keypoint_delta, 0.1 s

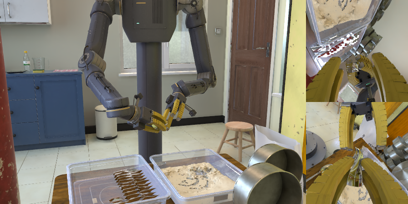R 33 322 1092, 69 48 54, 72 -39 -57, 11. L 70 311 1126, -28 45 -85, 53 -67 -52, 63. Camera 530, 0 19 98, 100 1 0

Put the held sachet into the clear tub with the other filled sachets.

R468496491499516484493517492 L513486528496497501501493493
